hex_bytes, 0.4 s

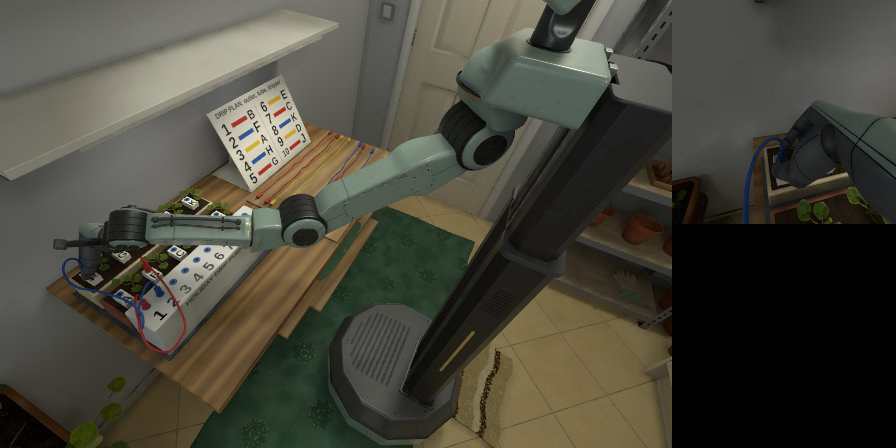R -546 683 467, -45 85 -28, -53 0 85, 10, tips 18 35 149, 21 78 150, 9 52 79, -14 50 71. Base. Camera 1613, 6 72 69, 100 -9 0

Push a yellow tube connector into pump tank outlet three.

781802676800800800E8880C80C7F980B7EC7FF8008078548017EB846800800800
